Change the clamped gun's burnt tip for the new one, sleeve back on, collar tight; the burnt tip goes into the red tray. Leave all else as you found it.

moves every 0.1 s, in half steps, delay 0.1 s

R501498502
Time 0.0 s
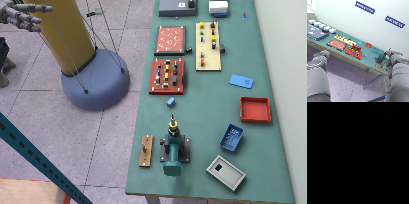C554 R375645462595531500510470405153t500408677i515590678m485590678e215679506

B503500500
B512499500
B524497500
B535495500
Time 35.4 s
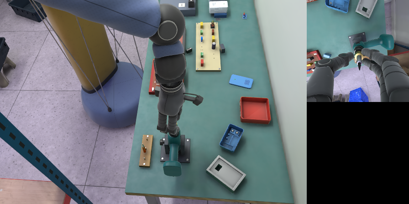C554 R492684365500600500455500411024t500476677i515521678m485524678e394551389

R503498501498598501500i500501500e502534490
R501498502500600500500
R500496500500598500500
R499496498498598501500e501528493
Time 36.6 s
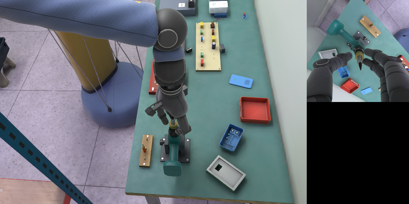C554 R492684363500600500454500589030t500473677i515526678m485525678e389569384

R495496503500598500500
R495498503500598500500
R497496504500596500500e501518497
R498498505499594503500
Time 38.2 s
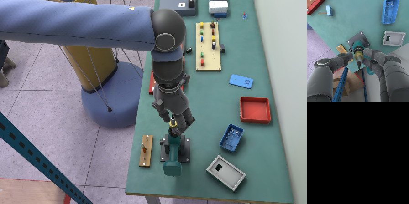C554 R491684365500600500573500431026t500476677i515524678m485523678e385584381

R502496504500560500500t500505500i500496500m500495500e512470505
R499494503500534500500t500505500i500496500m500499500
Rt500500499i500496501
Ri500496500m500500499
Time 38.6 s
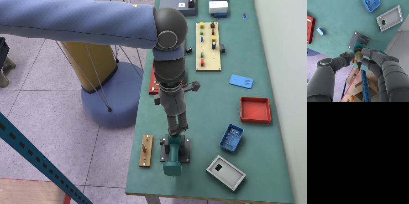C554 R492684365500600500526500404016t500481677i515519678m485520679e386579382

Rt500505498i500499499m500496498
Rt500510497i500496498m500493498
R500496504500488500500t500511497i500496498m500492498e504486503
R499496503500472500500t500511497i500494498m500492498e510470506
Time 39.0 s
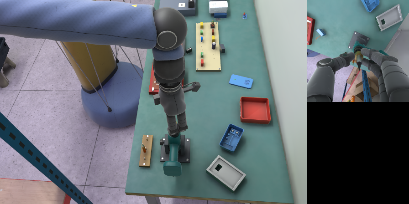C554 R491684365500600500526500403014t500481676i515517678m485519678e386579382

R496496502500444500500t500511496m500492497
R496496502500418500500e509482504
R497496499500406500500t500511495i500493497m500491497
R497496499500404500500t500513495i500492497m500490497e505482504
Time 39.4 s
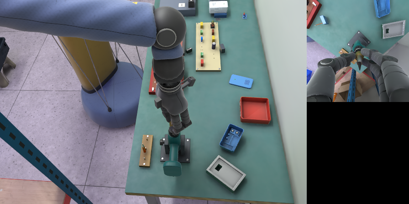C554 R491684365500600500561500421013t500483677i515517678m485518678e387573382

R497496499502404499500t500514494i500492497m500489496
R499496498502404499500
R499496498499404498500e509484504
R499496498499404498500
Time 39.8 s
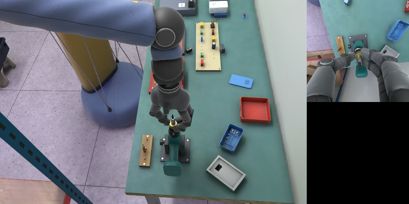C554 R491684365500600500596500473012t500482676i515516677m485518678e387569383

R499494498500404500500e513480507
R501496497500408500500
R502496499500412500500e511498503
R502494499500412500500
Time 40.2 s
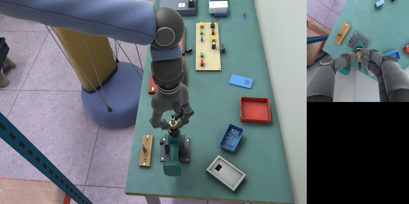C554 R491684364500600500586500550012t500483676i515517677m485518678e389564384

R502496499500410500500
R503496501499406498500e515480508
R503494501499402498500
R504494503500400500500
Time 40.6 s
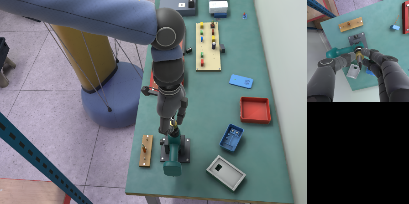C554 R491684363500600500535500594012t500483676i515517677m485519678e390561385

R504496503500400500500e523476513
R504494503500400500500
R503494505499400498500
R503494505499400498500
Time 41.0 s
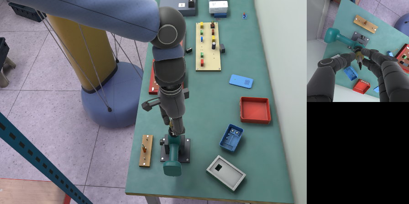C554 R492684363500600500462499592012t500483676i515517677m485519678e393555388

R500494504500400500500e524474515
R500494504500398500500
R501494506500398500500
R498492505502402499500e523474517
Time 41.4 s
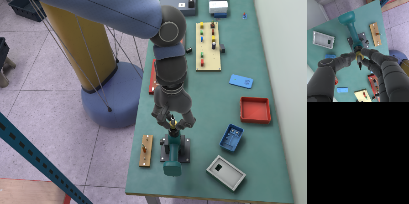C554 R493684364500600500409500540012t500483676i515517677m485519678e397549391

R498492505502404499500e517476516
R497492506499404498500e511490508
R497492506499404498500e507502501
R498496505500404500500e506508499
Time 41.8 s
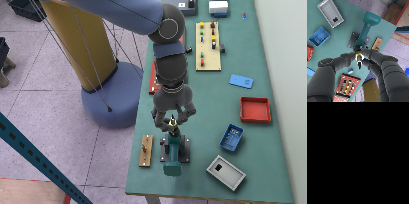C554 R493683364500600500405500469012t500483676i515516677m485519678e399543394

R497496504500404500500
R496496505502406499500e500512496
R497494506500420500500e490528485
R496496505500438500500e484540479
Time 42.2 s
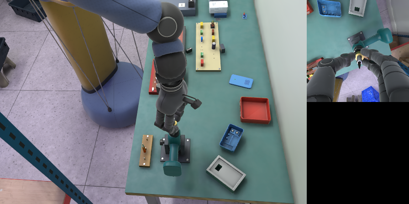C554 R492683365500600500449500414012t500483676i515516677m485519678e399542394

R497496504500466500500
hold
hold
R499496503t500512496i500491497m500488496
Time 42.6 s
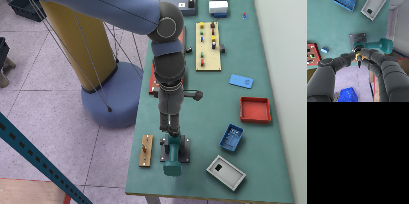C554 R492682365500600500476500403012t500483676i515516677m485519678e396546392

hold
R499498503
R499502503e502524492
R499504503t500509497i500494498m500491497e499530489
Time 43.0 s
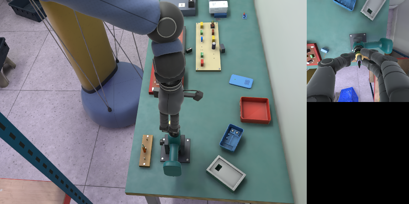C554 R492683365500600500476500403012t500483677i515516677m485518678e396546392

R499502503t500503499i500498499m500497499e499528489
R499498503t500500499i500501500m500502500e500524491
Rt500498499i500503500m500503500e500524491
R499496503t500497499i500504500m500504500e498524492
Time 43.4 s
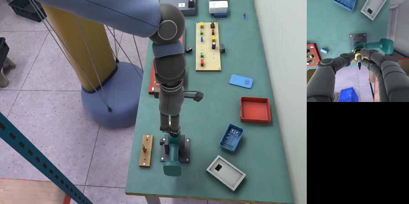C554 R492683365500600500476500403014t500481677i515517677m485519678e395551390

R499490503t500495500i500505500m500505500e499520494
R499486503500502500500t500493500i500507500m500505500e496520493
R500480500500514500500t500495500i500504500m500502500e495524491
R496482497500530500500t500501500i500501501
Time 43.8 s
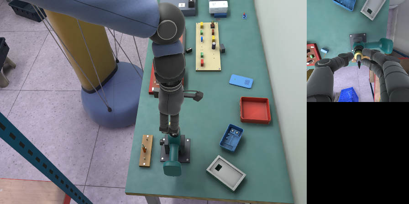C554 R492682365500600500475500403025t500476677i515522677m485524678e392554388

R497488499500548500500t500506499i500497500m500497500
R501492502500566500500t500504500i500497500m500496500
R501494502498582501500t500503499i500497499m500497499
R499496503498594501500t500508497i500493498m500493498
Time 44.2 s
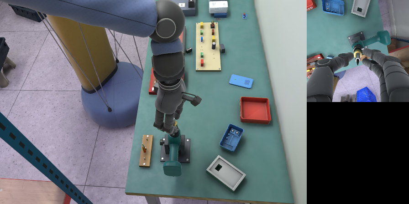C554 R492680364500600500444500417022t500478676i515522678m485522678e390558387

R499496503500598500500t500502500i500499500m500499500
R499496503500598500500t500505499i500497499m500497499e502524495
R500496504501596502500t500495502i500502501m500502501
R501494506501596502500i500502501m500502501
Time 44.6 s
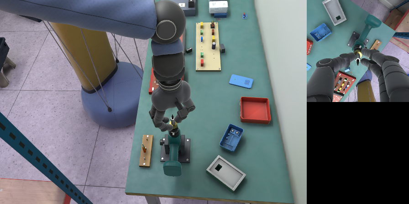C554 R492680364500600500403500475014t500482675i515519677m485519677e389563385

R500496504498596501500
R499496503498596501500e500522496
R499496503500596500500
R499496503500596500500
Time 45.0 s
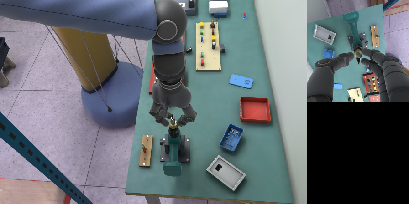C554 R492680364500600500411500546020t500478676i515520678m485520678e388567384

R499496503498596501500
R499496503498596501500e508518498
R500496504500596500500
R500494504500596500500
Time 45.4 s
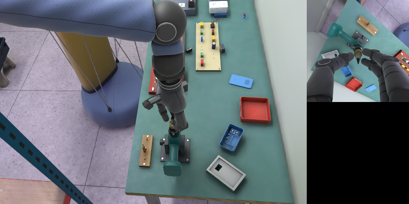C554 R492680364500600500464500593020t500478676i515520678m485520678e387572383

R499496503500596500500
R499496503501596502500e506516499
R499496503499588503500e505500502
R500494504498570501500e509484504
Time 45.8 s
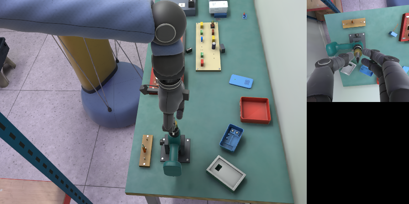C554 R492679364500600501535499594020t500478676i515520678m485520678e386575382

R500494504499548498500t500502500i500499500m500499500e500474504
R499492503499526494500t500505498i500497499m500497499
R496494502496512488500t500501500i500499500m500499500e470496495
R494496501493510483500
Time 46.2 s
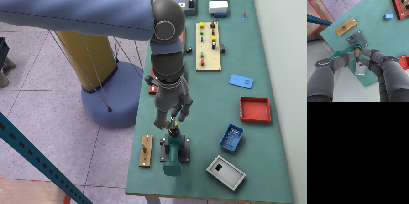C554 R492679364502600499568499574017t500480676i515519678m485520678e385571382

R495494503490512478500i500501501
R495494503489514474500
R496494505488516470500
R496494505488518470500
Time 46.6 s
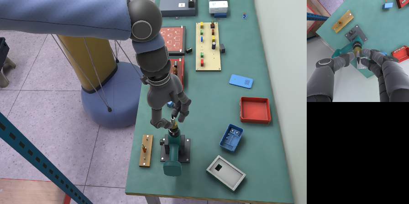C554 R491678364517598492573493568018t500480676i515520678m485519678e371573381

R495494503488518470500
R496494502488516470500
R496494502488516470500e428524500
R497494504490514473500
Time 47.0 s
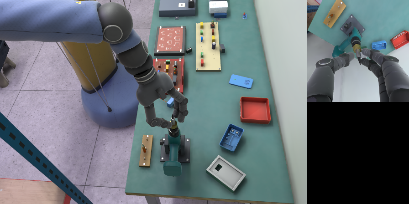C554 R491677363535591480579482559018t500479676i515520678m485519678e354579379

R498494505492512477500
R497498504493508483500
R496498502497504490500
R499496503498502496500
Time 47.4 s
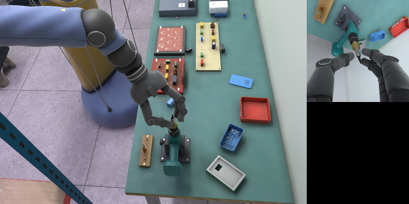C554 R491677363547583470581473552018t500479676i515520678m485519678e344582380

hold
hold
hold
Rt500505500i500494500m500496500
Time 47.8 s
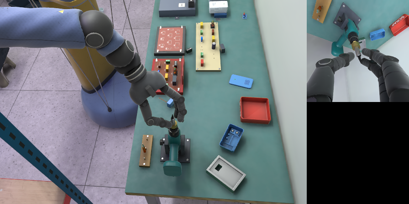C554 R491677363548582469581472552018t500479676i515520678m485519678e343583380

hold
Ri500494500m500496500
Rt500505500i500494499m500496500
Ri500499499m500496500
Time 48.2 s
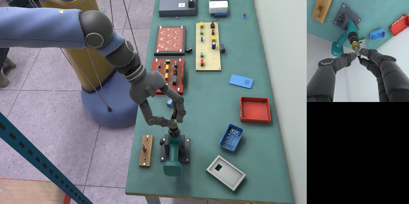C554 R491677363548582469581472552009t500484676i515515679m485516678e343583380

Rt500499500m500496500
Rm500495500
Ri500499500m500495500
Rm500495500
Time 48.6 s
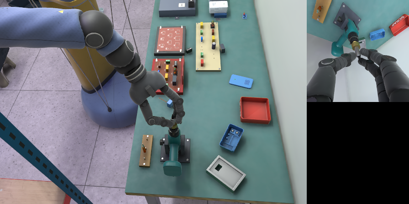C554 R491677363548582469581472552007t500484677i515515678m485510678e343583380

Rt500505498i500497499m500499499
Rt500509497i500494498m500497498
Rt500512495i500491496m500495496
Rt500510496m500495497
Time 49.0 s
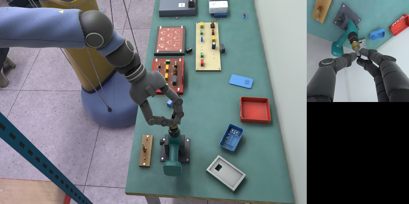C554 R491677363548582469581472552001t500487676i515514678m485507677e343583380

Ri500490496
Rt500508497i500489496m500498500
hold
hold
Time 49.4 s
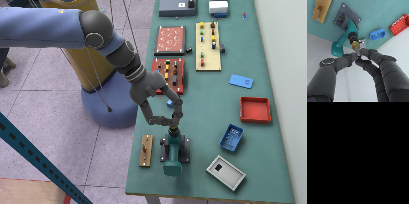C554 R491677363548582469581472552000t500488675i515514678m485503675e343583380

R499492503
R499486503
R499488503500494500500
R499492503499488498500
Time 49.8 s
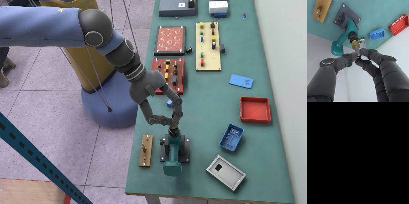C554 R491676363549582470580472552000t500488676i515514678m485503675e343583380

R499492503499482498500
R499492503500476500500
R501492502500472500500
R501492502500470500500
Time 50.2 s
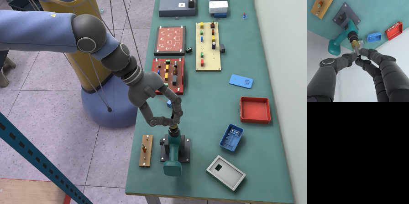C554 R491675363553582477572472564000t500488676i515514678m485503675e339584380

R499494503500472500500
R498496501502474499500
R498496501502480499500
R499496503500488500500e496500500
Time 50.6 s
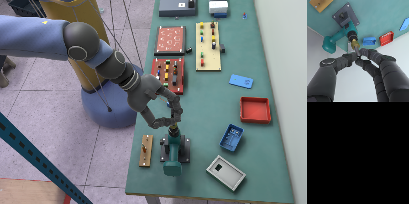C554 R491675363556582489557472577000t500488676i515514678m485503675e336585381

R500496504500494500500
R500496504
hold
hold
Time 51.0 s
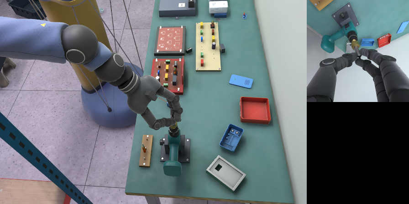C554 R491675363557582491554471579000t500488676i515514678m485503675e336584381

R499486503
R499474503
R499468503
R499466503
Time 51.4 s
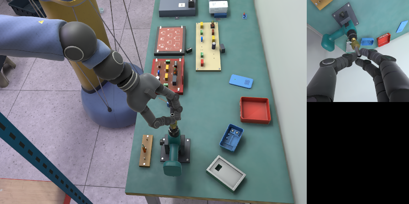C554 R491672363557582491554471579000t500488676i515514678m485503675e335584381

R499464503
R502460504e501484502
R502454504
R499448503
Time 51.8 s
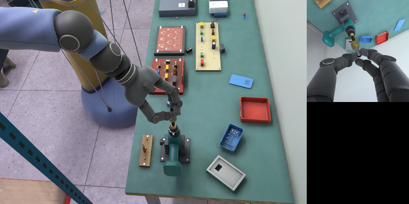C554 R491664363557582491554471579000t500488676i515514678m485503675e335581381

R499454503
R499464503i500488496
R501480502
hold
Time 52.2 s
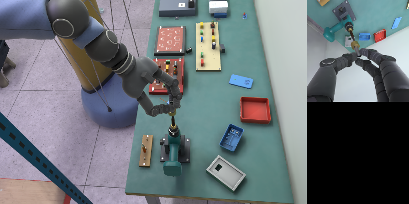C554 R491656363557582491554471579000t500488676i515514678m485503675e334579382

hold
hold
R498496505
R501496511500502500500
R506494520500508500500
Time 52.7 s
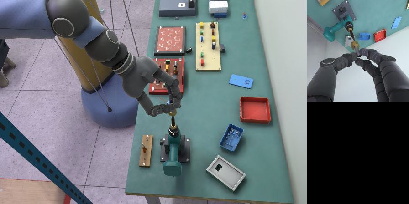C554 R491656363557582491554471579000t500488676i515514678m485503675e335579382

R512496535500516500500
R519496553502524499500e523492497
R525494568504530498500e537486496
R527492576504534498500e554484496
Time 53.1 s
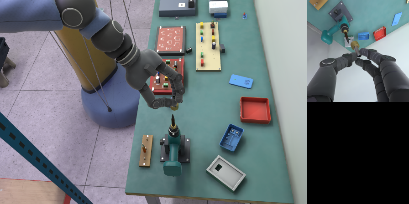C554 R494656369556582485562470572000t500488676i515514678m485503675e338577381

R527496576502538499500e565484495
R527502572504538498500e575482496
R522522563504532500500e573492497
R519546553503524501500e569506497
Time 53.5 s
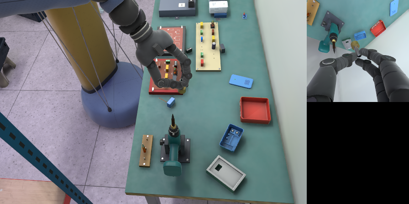C554 R500656384552581473579467552000t500488676i515514678m485503675e352573380

R513572536500514500500e546522496
R503592519e527542495
R498602508e508554494
R496606505t500508497i500487495m500498500e506552494
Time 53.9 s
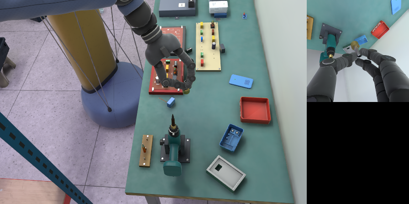C554 R503671392548581468584467542000t500488676i515514678m485503675e364577380

R497606504e509554495
R499604503e507556496
R499602503e505558497
R497598504e507554496
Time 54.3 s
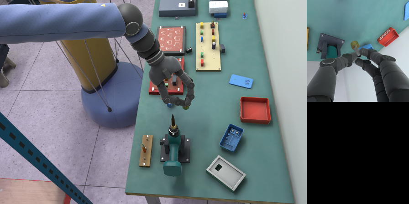C554 R503695392548582468585467542000t500487676i515513678m485502675e367587379

R496586502e504550498
R498564501e503538501
R498546501e503526501
R499532503
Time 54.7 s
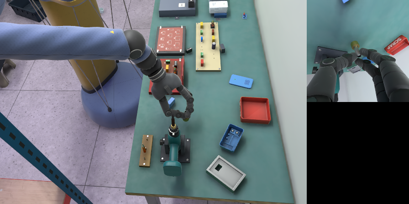C554 R503714392548582468584467542000t500487676i515513678m485502675e370597379

R499516503
R499506503
hold
hold
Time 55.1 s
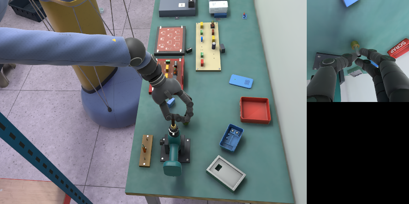C554 R503720392548582468584467542000t500487676i515513678m485502675e370599379

hold
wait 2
R499500503
R499502503
R499504503
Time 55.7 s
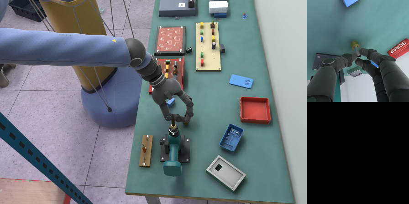C554 R503720392548582468584467542000t500487676i515513678m485502675e370600379

R499504503
R499506503
R499506503
R500506504
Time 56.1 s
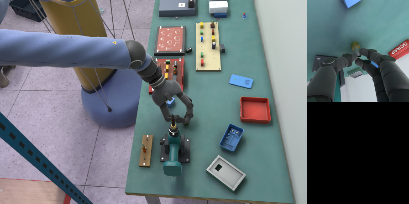C554 R503722392548581468584467542000t500487676i515513678m485502675e371601379

R500506504
R499506503
R499496503
hold
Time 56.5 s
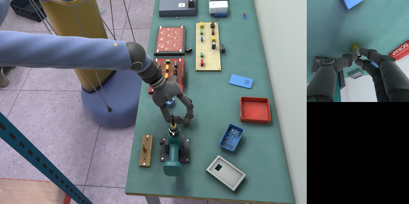C554 R503723392548581468584467542000t500488676i515514678m485502675e371602379

hold
hold
hold
hold
Rt500507497i500489495m500499499
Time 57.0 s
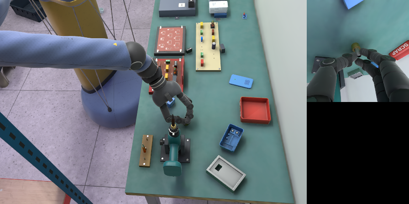C554 R503723392548581468584467542000t500488676i515513678m485502675e371602379

Rt500503499i500495498
Rt500499500i500501500m500501500
R499496503t500498500i500502500m500502500
Rt500497500i500503500m500504501
Rt500496500i500503500m500505501
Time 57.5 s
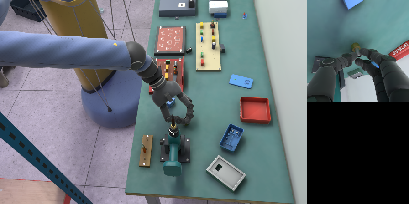C554 R503723392548581468584467542001t500486676i515516679m485503675e371602379

Rt500493500i500505499m500512501
Rt500496500i500503499m500512501
Ri500501500m500510502
hold
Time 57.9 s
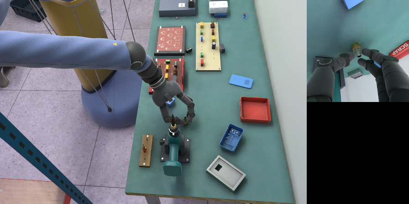C554 R503723392548581468584467542014t500480676i515520678m485513676e371602379

Rm500503501
hold
R499496503
Rm500501500
hold
R499486503
R499472503
